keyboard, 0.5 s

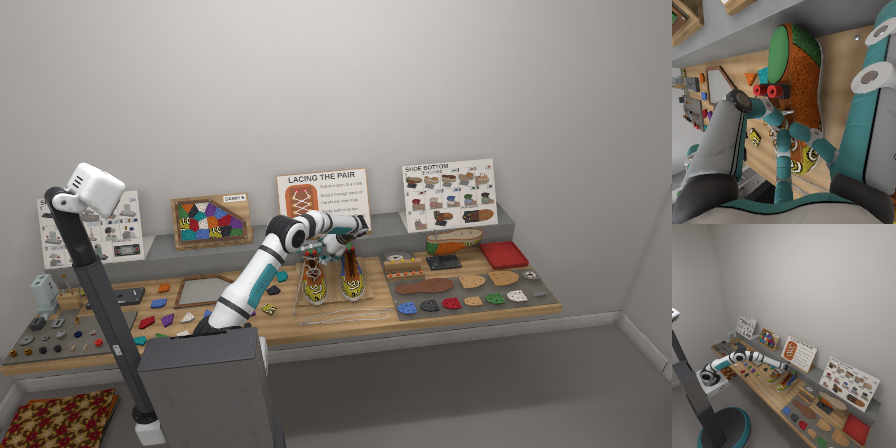R -118 1062 1470, -62 73 29, 40 61 -69, 13, tips 0 -15 133, 113 -37 129, 9 12 132, -9 12 132, -113 -37 129. Base. Camera 1203, -3 53 85, 100 5 0

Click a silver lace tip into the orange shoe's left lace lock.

> a8 f22 w10 i3 q1 j2
